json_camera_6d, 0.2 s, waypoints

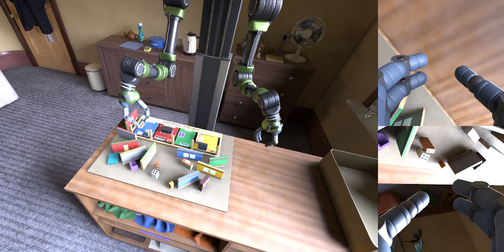R -219 -22 797, 37 88 29, 92 -39 3, 26, tips 0 -22 146, 12 21 147, -12 21 147. L 384 83 909, -8 73 68, 64 56 -53, 30, tips 0 24 145, 12 -23 147, -12 -23 147. Base. Camera 825, 8 -73 -68
{"right": {"position": [-0.219, -0.022, 0.797], "rotation": [-0.140, -0.254, 0.957, 0.919, -0.393, 0.030], "gripper": 0.026, "thumb": [0.000, -0.022, 0.146], "index": [0.012, 0.021, 0.147], "middle": [-0.012, 0.021, 0.147]}, "left": {"position": [0.384, 0.083, 0.909], "rotation": [0.767, -0.390, 0.510, 0.637, 0.562, -0.528], "gripper": 0.030, "thumb": [0.000, 0.024, 0.145], "index": [0.012, -0.023, 0.147], "middle": [-0.012, -0.023, 0.147]}, "base": [0.000, 0.000, 0.000]}

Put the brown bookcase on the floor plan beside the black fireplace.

{"right": {"position": [-0.199, 0.003, 0.791], "rotation": [-0.546, -0.367, 0.753, 0.812, -0.451, 0.370], "gripper": 0.026, "thumb": [0.000, -0.022, 0.146], "index": [0.012, 0.021, 0.147], "middle": [-0.012, 0.021, 0.147]}, "left": {"position": [0.385, 0.083, 0.909], "rotation": [0.767, -0.389, 0.510, 0.637, 0.562, -0.528], "gripper": 0.030, "thumb": [0.000, 0.024, 0.146], "index": [0.012, -0.023, 0.147], "middle": [-0.012, -0.023, 0.147]}, "base": [0.000, 0.000, 0.000]}
